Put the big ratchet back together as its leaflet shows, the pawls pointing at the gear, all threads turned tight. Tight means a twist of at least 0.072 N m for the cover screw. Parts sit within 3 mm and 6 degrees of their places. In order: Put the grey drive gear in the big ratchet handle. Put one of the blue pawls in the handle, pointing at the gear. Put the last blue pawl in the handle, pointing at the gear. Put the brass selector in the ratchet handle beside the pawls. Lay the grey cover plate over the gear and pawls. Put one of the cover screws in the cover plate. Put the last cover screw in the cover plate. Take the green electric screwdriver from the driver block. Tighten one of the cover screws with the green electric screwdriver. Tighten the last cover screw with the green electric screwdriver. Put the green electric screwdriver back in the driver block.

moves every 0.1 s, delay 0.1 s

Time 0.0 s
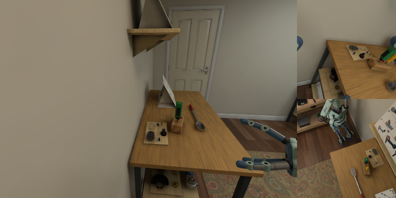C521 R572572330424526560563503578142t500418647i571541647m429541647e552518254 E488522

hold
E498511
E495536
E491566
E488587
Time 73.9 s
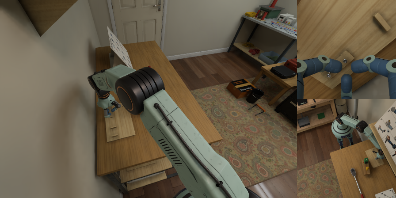C547 R438662368500600500414500449016t500484632i514508632m486508632e492561313 E484548

hold
R499508502
R499516503501501499500
R499518503
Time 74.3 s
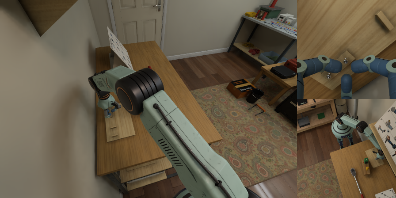C547 R438665369500600500414500449016t500484632i514508632m486508632e491563314 E484548

R499514501500500500500
R500508500
hold
hold
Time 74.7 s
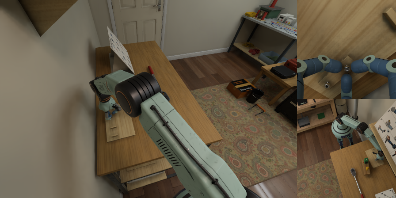C547 R438669369500600500414501449016t500484632i514508632m486508632e491566314 E484548

Rt500505500i496497500m504498500
hold
Rt500505500i496497500m504498500
Rt500504500i496497500m504497500
Rt500504500i496498500m504497500
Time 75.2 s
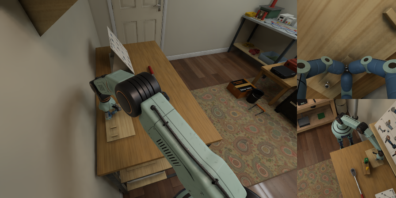C547 R438669369500600500414501449007t500489632i510506633m490506632e491566314 E484548

Rt500504500i495498500m504497500
Rt500500499i498499499m501499499
Rt500502497i496498496m504498496
Ri495498495m505498495
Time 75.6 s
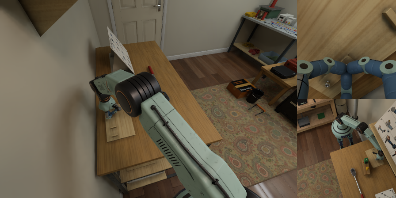C547 R438669369500600500414500449003t500491633i508504633m491505633e491565314 E484548

Rt500503498m505498496
Rt500504498i495497496m506497496
Rt500504497i494497495
Rt500505497i493496495m507496495
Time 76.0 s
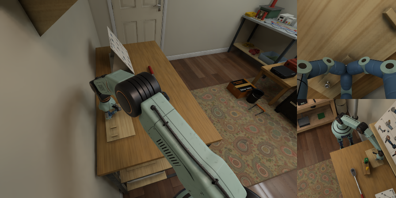C547 R438669369500600500414500449003t500491632i508504632m491505632e491566314 E484548

R500499500
R500491500
R501481500
R505472498
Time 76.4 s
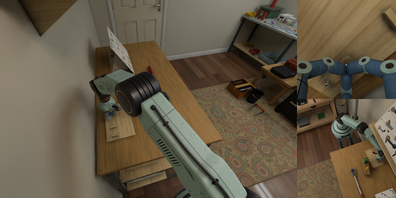C547 R438668369500600500414500449003t500491632i509504632m492505632e491565314 E484548

R512468494
R527476487
R541487481
R548492478
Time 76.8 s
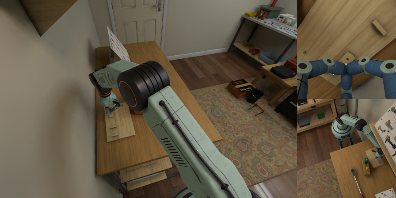C547 R444656367500600501414500449003t500491632i508504632m492505632e496553311 E484548

R550492477
R550493479499500500500
R550493481
R552494487
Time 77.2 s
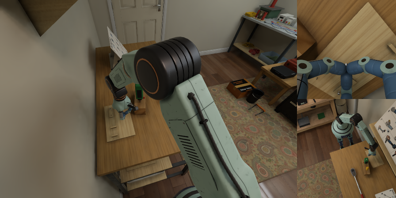C547 R468653356499600500414500449003t500491632i508504632m492505632e511533303 E484548

R554495494
R554496504
R553497513
R549499522
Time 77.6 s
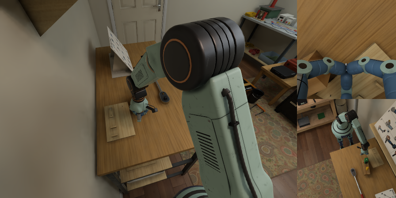C547 R491651356499600500414499449003t500491632i508504632m492505632e523527302 E484548

R547501529
R541502535
R536503541
R527504547
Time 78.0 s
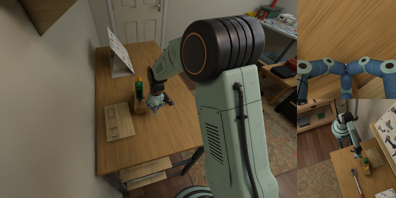C547 R510651369499600500414499449003t500491632i508504632m492505632e530531310 E484548

R519506550
R513507553
R508507553
R505507553
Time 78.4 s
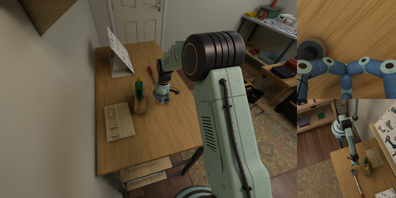C547 R518653391500600499414499449003t500491632i508504632m492505632e533545323 E484548

R505508553
R504509547
R503511540
R502515525
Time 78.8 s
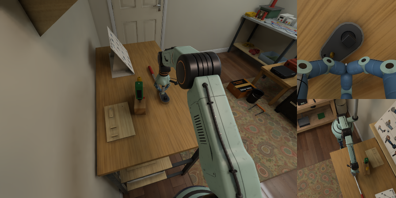C547 R519656410500600499414499449003t500491632i508504632m492505632e533560332 E484548

R501518512
R500511504
hold
R500500500501500500500
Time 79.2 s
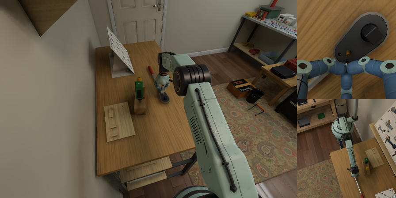C547 R520662417500600499414500449003t500491632i508504632m492505632e533572337 E484548

hold
hold
hold
R499502500
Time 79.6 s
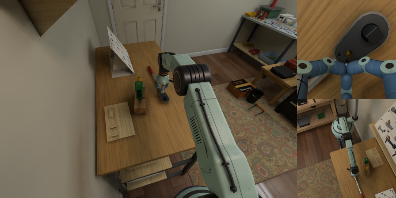C547 R520662417500600500414500449003t500491632i508504632m492505632e533571336 E484548

R499504499
R499505499
R499505499
R499505499
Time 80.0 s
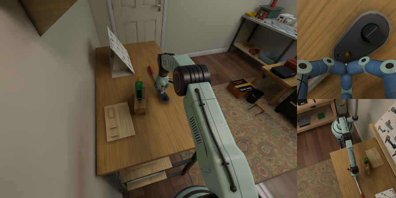C547 R519664417500600500414500449003t500491632i508504632m492505632e533571337 E484548

R500505500
R500504500
R500504500t500505496i493497495m506495495
R500504500
